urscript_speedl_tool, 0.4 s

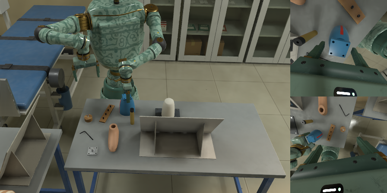R -306 804 1174, 1 100 0, -94 1 -35, 110. L -103 1021 1277, 1 100 0, -24 1 97, 85. Base. Camera 1868, 1 62 78, 100 -1 0

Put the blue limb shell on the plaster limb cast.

speedl(in_tool([0.000, 0.000, 0.000, 0.00, 0.00, 0.00]), a=5) # right
rq_move(0) # right
speedl(in_tool([0.001, 0.000, 0.002, 0.00, 0.00, 0.00]), a=5) # left
rq_move(151) # left
set_base([0.000, 0.000, 0.000])
